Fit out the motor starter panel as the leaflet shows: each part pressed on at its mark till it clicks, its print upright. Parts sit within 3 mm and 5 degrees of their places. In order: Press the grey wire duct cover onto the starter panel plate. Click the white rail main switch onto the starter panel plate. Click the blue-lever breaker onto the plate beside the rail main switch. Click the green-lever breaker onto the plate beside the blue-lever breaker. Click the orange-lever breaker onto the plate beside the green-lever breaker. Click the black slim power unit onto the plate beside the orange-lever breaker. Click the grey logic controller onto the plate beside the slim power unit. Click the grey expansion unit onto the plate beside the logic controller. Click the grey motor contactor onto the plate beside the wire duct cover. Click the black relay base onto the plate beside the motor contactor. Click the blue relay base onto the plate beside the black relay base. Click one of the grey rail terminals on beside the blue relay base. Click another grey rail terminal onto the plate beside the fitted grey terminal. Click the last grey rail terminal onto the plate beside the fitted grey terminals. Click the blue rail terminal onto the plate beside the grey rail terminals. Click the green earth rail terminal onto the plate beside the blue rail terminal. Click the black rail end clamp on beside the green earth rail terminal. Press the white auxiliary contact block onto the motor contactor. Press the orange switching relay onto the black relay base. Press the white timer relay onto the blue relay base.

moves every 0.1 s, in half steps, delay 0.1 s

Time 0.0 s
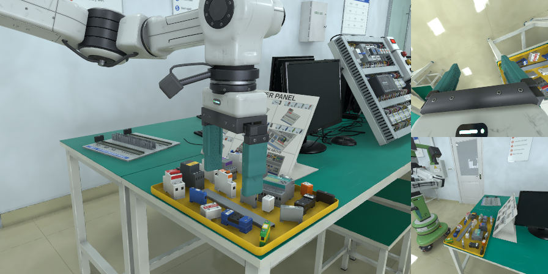C516 R508548359500600500452500588094e449495417

hold
B501500500
B503501501
R500500500 B506503502
B509504502
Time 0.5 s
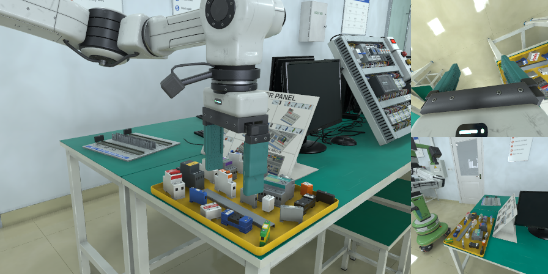C516 R509548362500600500451500587094e450495419

B512505503
B515506505
B518507505
B520508506
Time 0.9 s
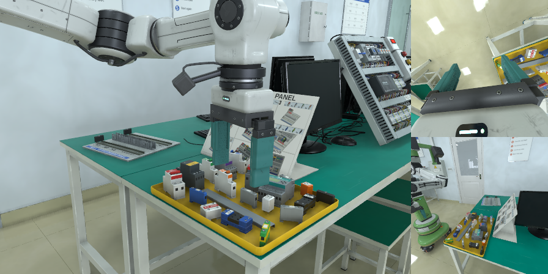C516 R513548369500600500450500587094e453495426

B523510507
B526511507
B528511508
B530512508
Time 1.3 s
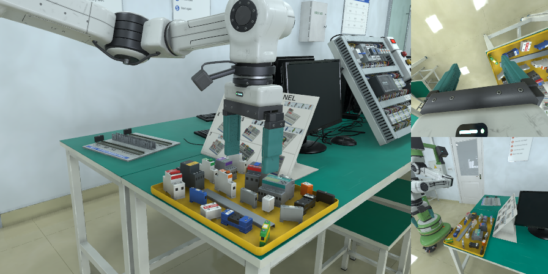C516 R520548383500600500448500586094e459495439

B531514509
B533514510
B535514510
B536515510
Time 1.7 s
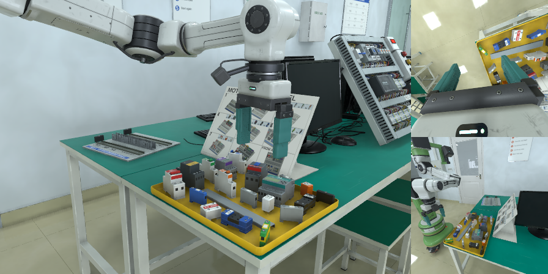C516 R528548402500600500446500584094e465495456

B537516510
B538516511
B538516511
B538516511
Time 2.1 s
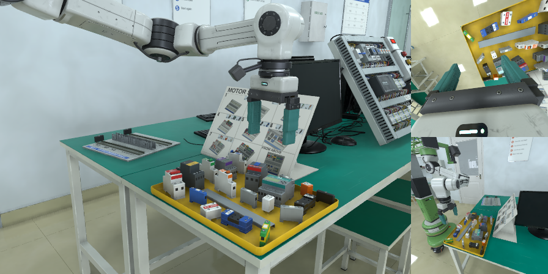C516 R536548424500600500443500582094e472495475

B539516511
B539516511
B538516511
B537516510
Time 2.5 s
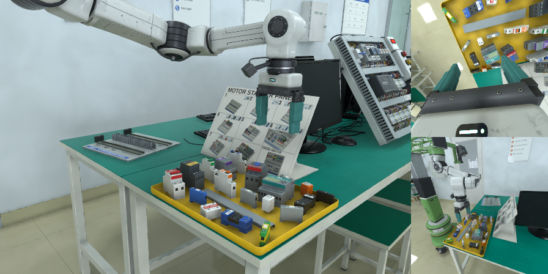C516 R545548449500600500440500580094e478495495

B536515510
B535514510
B534514510
B532514509
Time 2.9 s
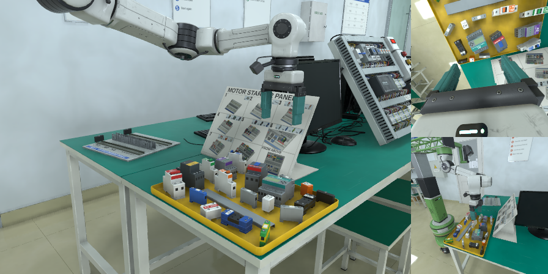C516 R551548467500600500438500579094e483495514

B530513509
B528511508
B526510507
B524510507
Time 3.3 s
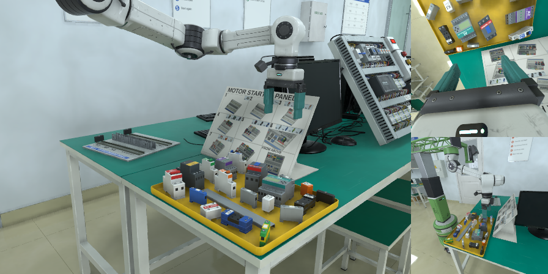C516 R556548483500600500436500577094e487495529

B521509506
B518508505
B516507505
B513505504
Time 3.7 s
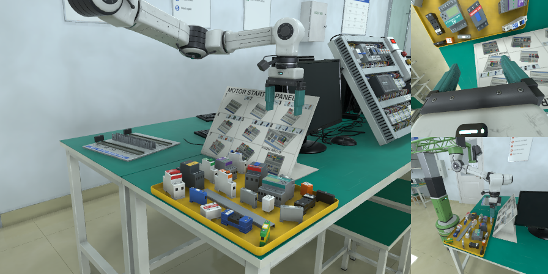C516 R559548496500600500435500576094e489495539

B510504502
B507503502
hold
hold
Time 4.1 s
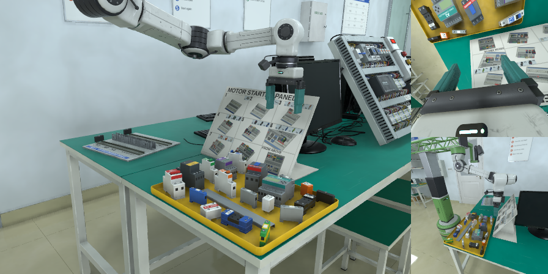C516 R560548499500600500434500575094e490495543

hold
hold
hold
hold
R482500511502492494500
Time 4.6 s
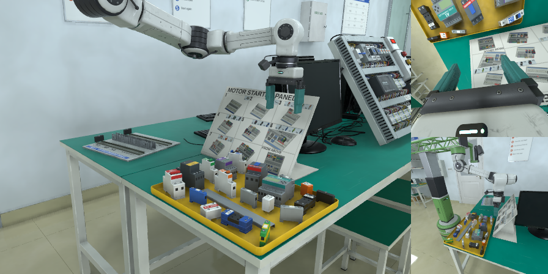C516 R560548499500600500434500575094e490495543

R463500524505484488500
R436500543507474480500
R417500555512466474500e399520561
R404500565516460472500e387518560
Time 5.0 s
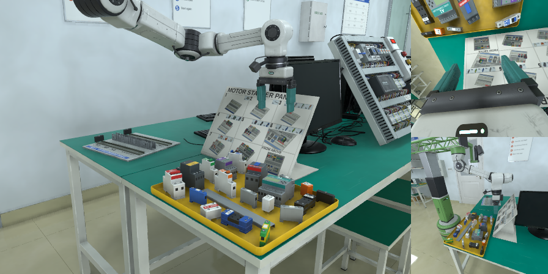C516 R550548506511599505424505565094e474499553

R400500567519460472500e385516551
R396500571524460473500e385514541
R396498571525460477500e392508530
R409498562523464480500e408504521
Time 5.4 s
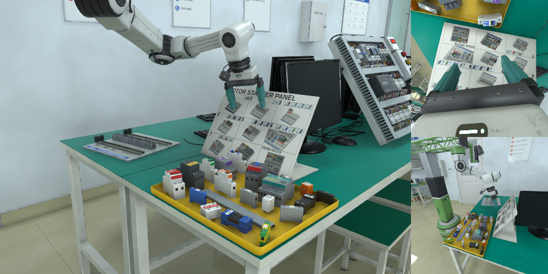C516 R529548520527593526411514543094e450502562

R426498552520472486500
R449498535515482492500
R470498519508490497500
R488500508
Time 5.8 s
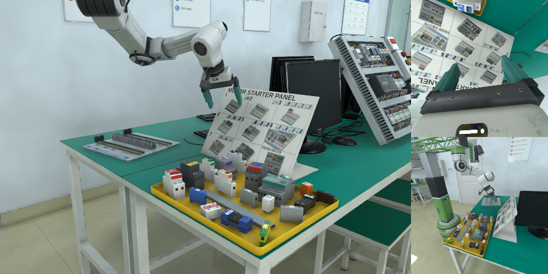C516 R514548529529586542406519528094e439503563

R496500505503498500500
hold
hold
hold
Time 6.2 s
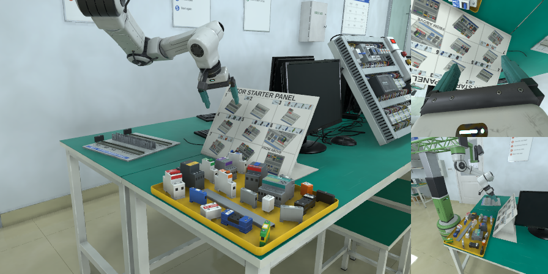C516 R514548530529585543406519527094e438503564

hold
hold
R501500474492500506500e528488501
R503500444484500515500e560474504
R506500410475502526500e599454499
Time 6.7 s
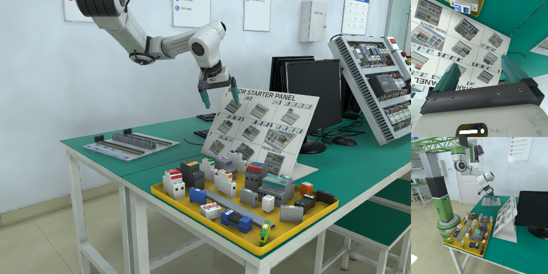C516 R514548522523590536404514526094e444500564

R507500385467502532500e621440489
R509500368463504539500e630438475
R507498361462506544500e622468457
R508496359461510545500e605512440
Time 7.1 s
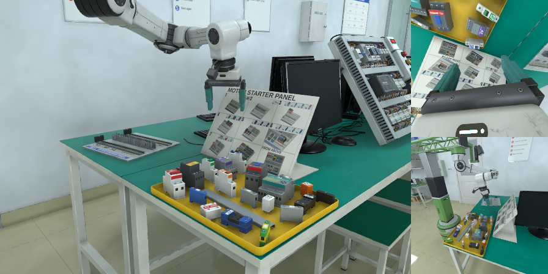C516 R516548495496599511404493528094e470489559

R507496361462512544500e596522432
R505496375467512541500e586510434
R505494396473512535500e569512438
R505496430482510524500
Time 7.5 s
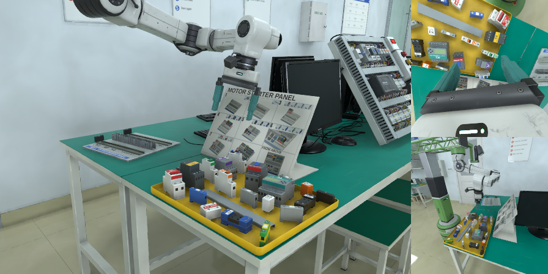C516 R518546471469595492412475540094e489493545

R501498459488506514500
hold
hold
R500500500500500500500
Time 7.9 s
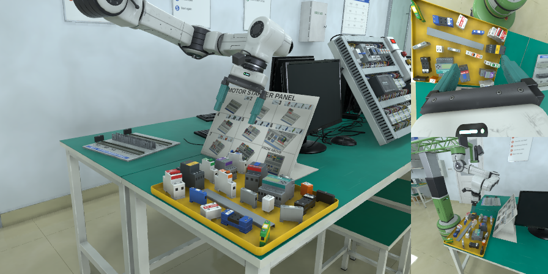C516 R518546467465593489414473542094e492495542

hold
hold
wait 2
R500506494500512497460
R499514492501526496460
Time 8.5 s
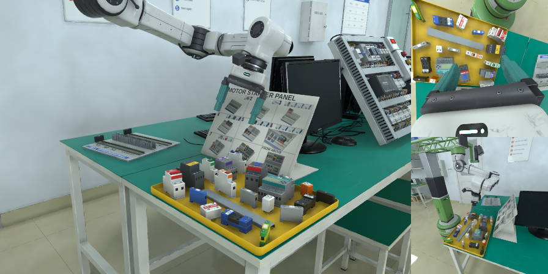C516 R518546467465593489414473543094e492495541

R497524485501544493460
R499530480501558490500
R500536476501568487460e533492465
R500538476499570486460e532488467
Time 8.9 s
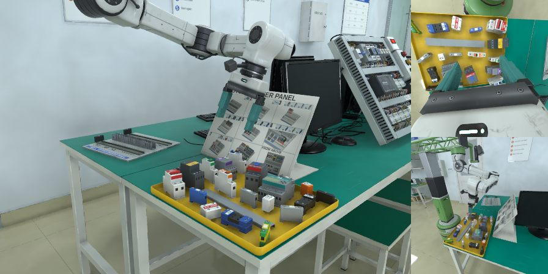C516 R518552464469595501433477570077e498494535

R501540474496572486500e528492468
R501538472495572488500e522498471
R501538472494572489500e518500473
R499538470491572489500e514500478
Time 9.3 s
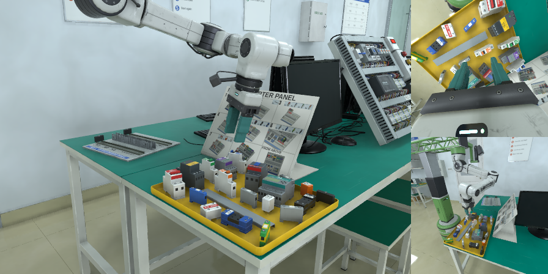C516 R518561457484598512482485597042e503493528

R501540469489572491500e511502481
R501540469488574492500e510504482
R499540467487574494500e507506485
R499540467487572494500e505506488
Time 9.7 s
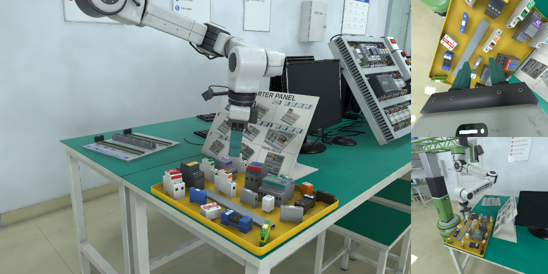C516 R518569452495599510528492596042e505494524

R499538470487566497500e503508487
R497538473489558498500e501510490
R497538479490548499500e501512490
R497536482493540499500
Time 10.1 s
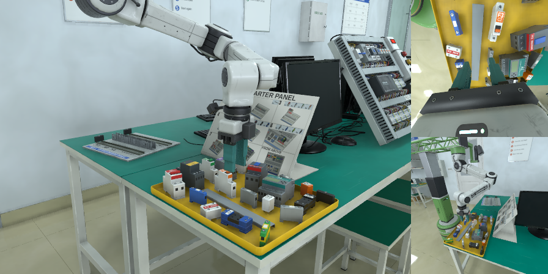C516 R518579445500600502571499571042e506496522

R499530489496526502500
R500520494497512500500
R498510499
hold
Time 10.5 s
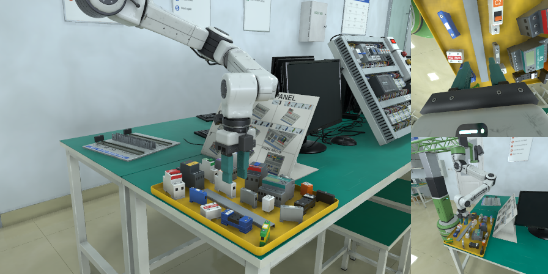C516 R517583443500600500579500561042e506498521

R500500500
hold
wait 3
R499518502500500500503
R497538503
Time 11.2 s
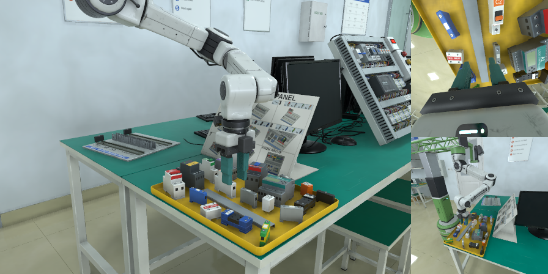C516 R518584443500600500579500562042e505499521

R497552503
R500556503
R500558500e495526485
R500556500
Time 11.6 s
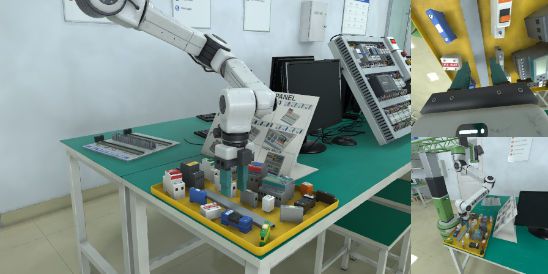C516 R517595444500600500579500562045e504505519

R500542500
R500528500500500500500
R500514500
hold
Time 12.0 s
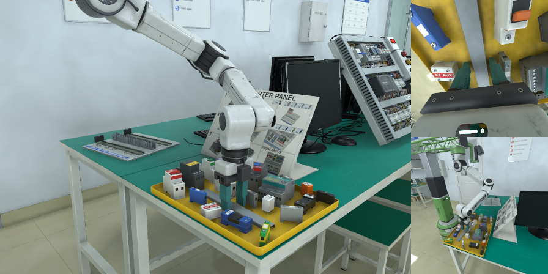C516 R517604444500600500579500562045e503509517

hold
R500498500500500500460
R500500500500500500460
R500500500500500500460
hold
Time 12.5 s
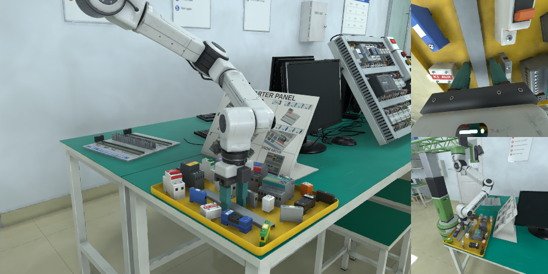C516 R517604444500600500579500562032e502509517

R500500500500500500464
hold
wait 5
Re493508502
Re479526509
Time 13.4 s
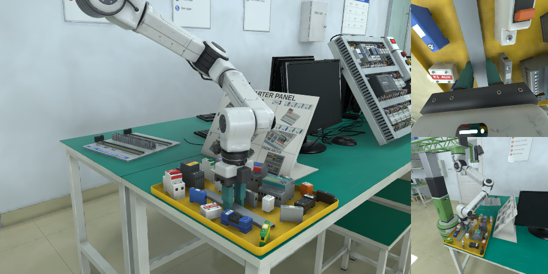C516 R517604444500600500579500561030e502509517

Re467542511
Re461548508
Re459548507
R498488499e471532506
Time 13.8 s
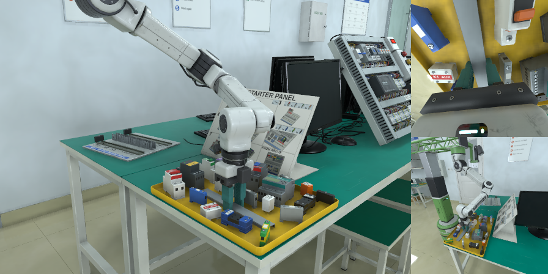C516 R517604444500600500579500561030e494519519

R498466499e491506508
R501434498
R501404498
R498386506
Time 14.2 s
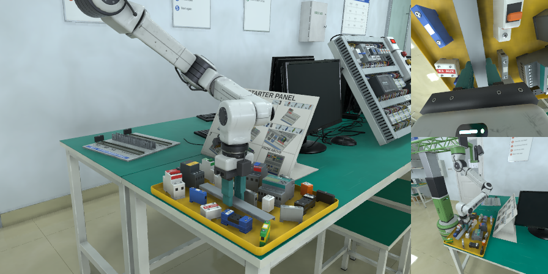C516 R517594444500600500579500562030e494516522

R488380516e518446531
R476390537502498501500e503446548
R459408562502496501500e478454568
R444438586499496502500e445466588
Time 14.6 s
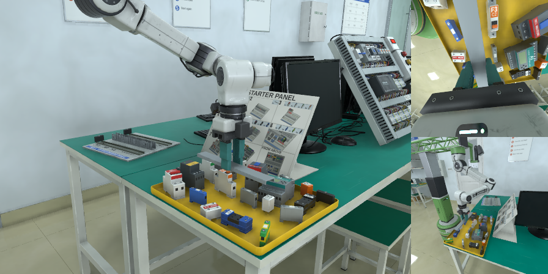C516 R514570449500600500578500562030e494506532

R435470600499496502500e420474598
R430492606502494501500
R427500609502494501500
R427504609502494501500e367482586
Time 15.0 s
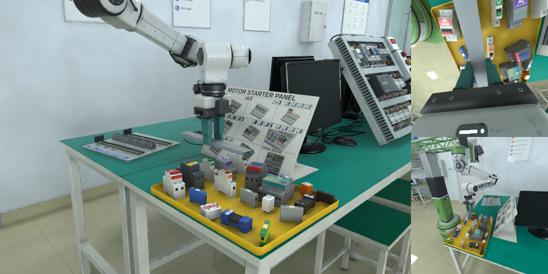C516 R498564473501600500576500565030e474501552

R427504609502494501500e355474578
R428504607500494503500
R428504607
R428504607500496500500
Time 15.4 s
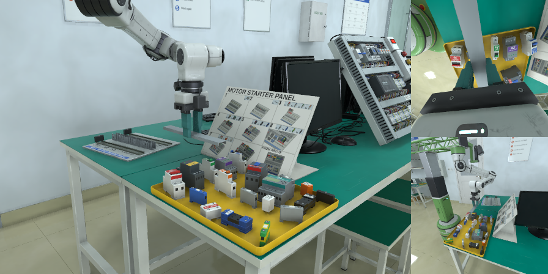C516 R483565496500600500573500568030e443493567

R428502607500494500500
R430502606500494500500
R431504607500494500500e325464478
R430504608500494500500e306508446
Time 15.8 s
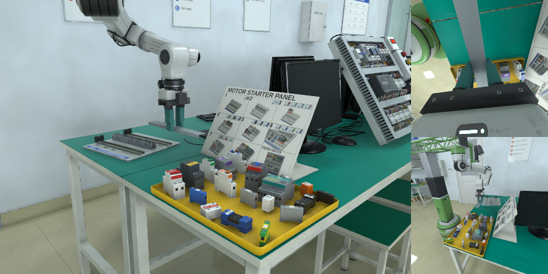C516 R470566515500600500571500571030e407480568

R428502607500494500500e322518428
R430502608502494501500e357502429
R431504607502494501500
R431504607
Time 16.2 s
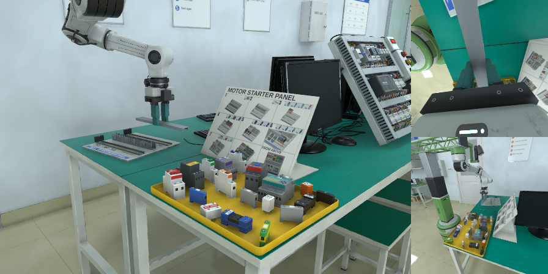C516 R455567538500600499567501574030e376480554

R428504607501496498500
R428504607501494498500
R430502608500494500500
R430502608502494501500
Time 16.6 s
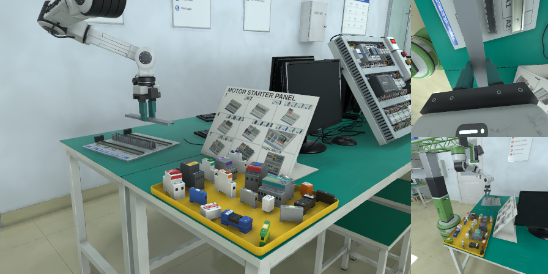C516 R440568561500600499565500576030e365473546

R428504607502494501500
R433504598
R445502585501496498500e494498495
R461500564501496498500
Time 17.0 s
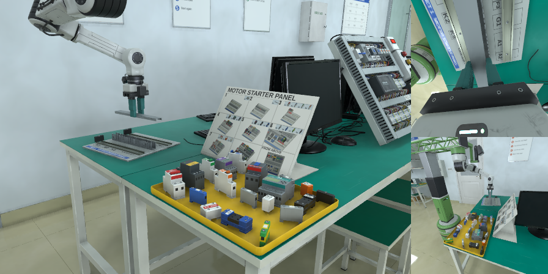C516 R425569582500600499562501578030e362473543

R473500540
R486500519502498501500
R495500506
hold
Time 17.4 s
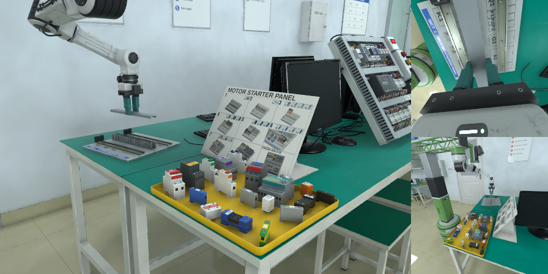C516 R420569590500600500560500580030e362474543

hold
hold
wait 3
R500518500
R497540500
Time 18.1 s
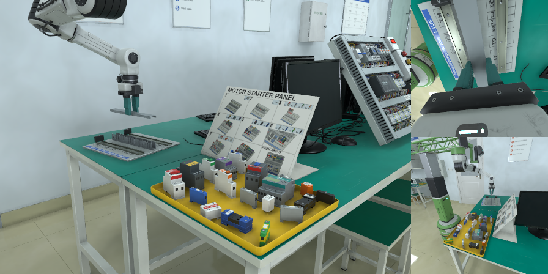C516 R420570590500600500560500580030e363474543

R496564502
R495576503
R496576502
R497562500e516536503
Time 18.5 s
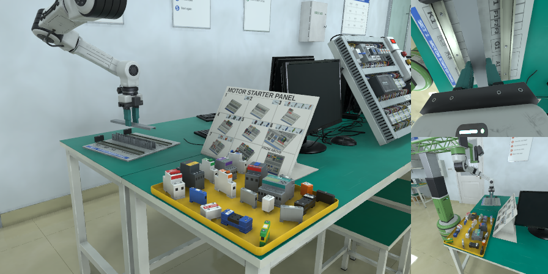C516 R419585590500600500560500580030e365485543

R499542502
R499526502
R500512500
hold
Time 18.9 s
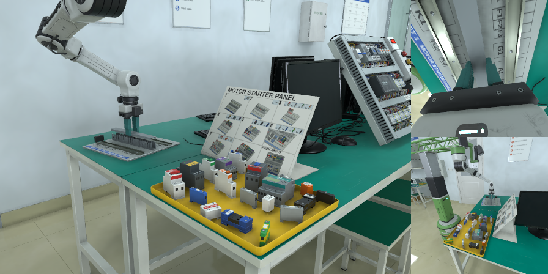C516 R419592590500600500560500580030e367489544

hold
hold
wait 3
R503504503492502506500
R503508505484502512500
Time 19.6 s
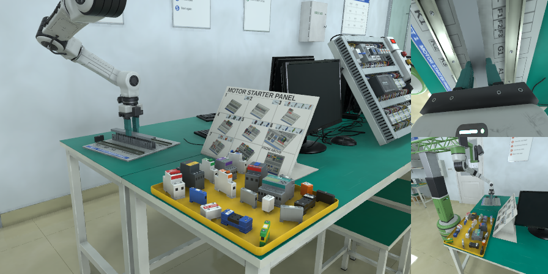C516 R419592591497600496561505579030e368489545

R505514504485500511500
R500514500
R495510496499500502500
R494504492
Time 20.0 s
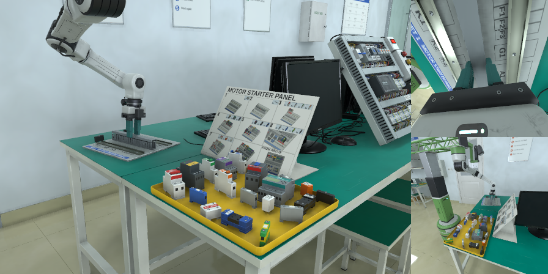C516 R419594591493599491561511579030e373491548

R495502493509500492500
R497504497516502488500
R498510499512502489500
R500516500
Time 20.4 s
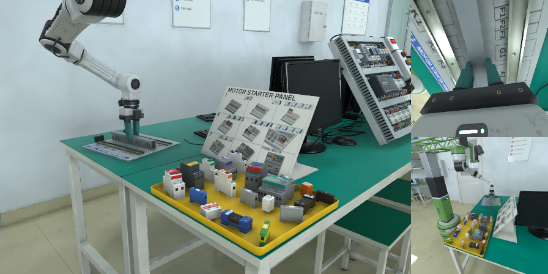C516 R419596590500600500561500580030e368492544

R500518500
R500518500
R500520500
R500518500
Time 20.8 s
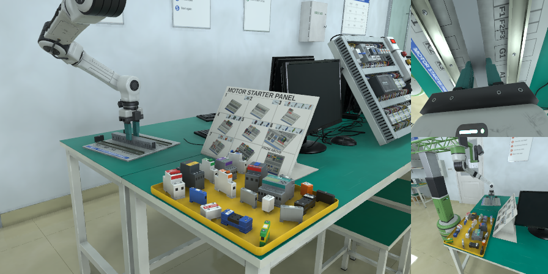C516 R419596591500600500561500579030e368493543

R500510500
R498502499e500496503
R498496499e499490504
R500490500
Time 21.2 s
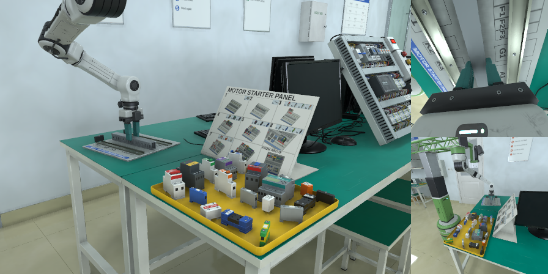C516 R419596591500600500561500579030e368492544

hold
hold
R500492500500500500510
R500496500
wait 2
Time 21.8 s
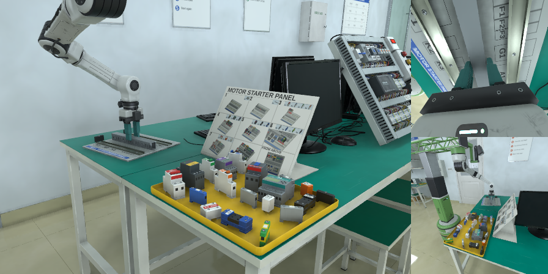C516 R419596591500600500561500579040e368491544

hold
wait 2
R500478497
R505454491500498500500
R515436468500492500500
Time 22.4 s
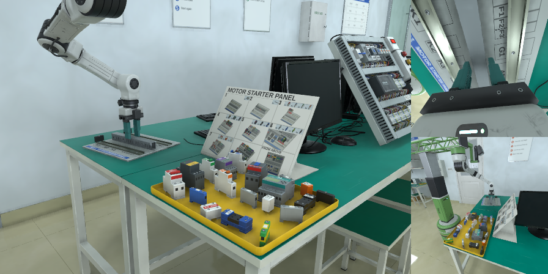C516 R419591590500600500561500580040e367489544

R527432439500484500517
R539442412500476500500e478458489
R548460396499472502500
R552476389499470502500
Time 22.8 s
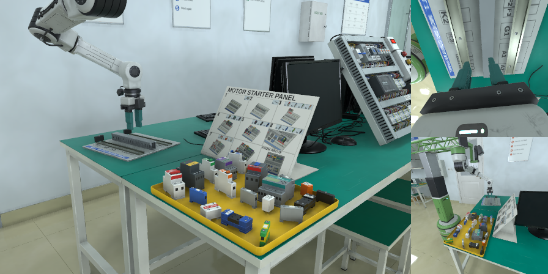C516 R429579570500600500545500589054e362481541

R551486386498468499500
R551494383498468499500
R551498383500470500500
R553498384499470502500
